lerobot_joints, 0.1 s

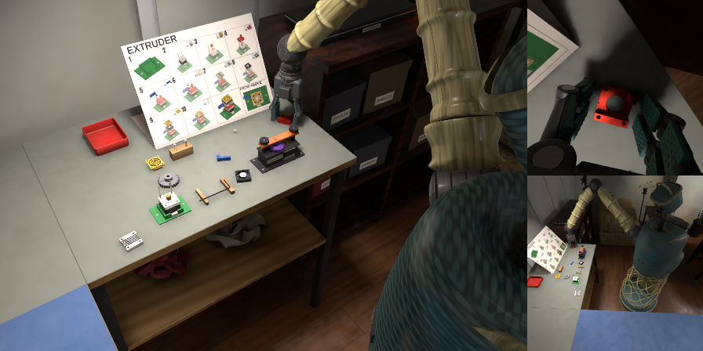R joints 160 44 -34 103 -34 -37 -107, 514 -745 20, 2 -1 -100, -99 11 -2, 60. Torso joints 556. Base. Camera 293 447 895, 17 -71 -68, -97 -26 2
{"j1.pos": 159.7, "j2.pos": 44.0, "j3.pos": -34.4, "j4.pos": 102.8, "j5.pos": -34.0, "j6.pos": -36.9, "j7.pos": -106.7, "grip.pos": 54, "t1.pos": 556.5, "forward.pos": 0.0, "left.pos": 0.0, "turn_left.pos": 0.0}

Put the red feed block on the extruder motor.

{"j1.pos": 159.7, "j2.pos": 44.1, "j3.pos": -34.4, "j4.pos": 102.8, "j5.pos": -34.0, "j6.pos": -36.8, "j7.pos": -106.7, "grip.pos": 18, "t1.pos": 556.5, "forward.pos": 0.2, "left.pos": 0.0, "turn_left.pos": 0.0}
